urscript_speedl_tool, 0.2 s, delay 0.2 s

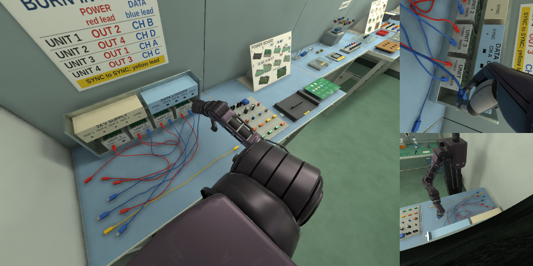R 2 506 498, 16 68 71, -98 1 21, 5, tips 13 26 104, 13 50 105, 6 38 53, -8 35 47, -18 35 43. Base. Head -45 55. Camera 1525, 0 82 57, 100 0 0

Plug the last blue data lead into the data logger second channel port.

speedl(in_tool([-0.011, 0.079, -0.032, -0.53, 0.01, -0.51]), a=5)
rq_move(255)
set_thumb([0.000, 0.000, 0.000])
set_index([0.000, 0.000, 0.000])
set_middle([0.000, 0.000, 0.000])
set_ring([0.000, 0.000, 0.000])
set_little([0.000, 0.000, 0.000])
set_base([0.000, 0.000, 0.00])
set_head([0.00, 0.00])
